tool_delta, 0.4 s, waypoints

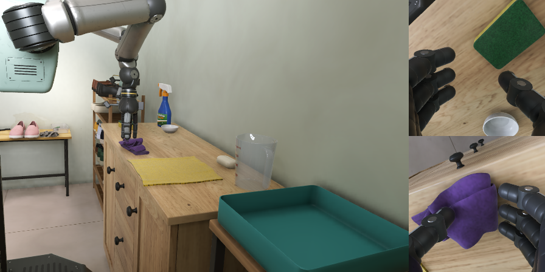R -277 303 1267, 3 99 -15, -12 15 98, 45, tips 0 -32 145, 23 30 147, 0 31 147, -23 31 147. L -350 234 1579, -1 100 -5, 28 5 96, 45, tips 0 32 145, 23 -30 146, 0 -30 147, -23 -30 147. Base. Camera 353, 2 22 98, 100 -7 0

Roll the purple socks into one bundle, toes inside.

R496503533499500500499t500501500i500499500m500499500r500499500 L500500500500500500501t500500500i500500500m500501500r500500500 B500500500
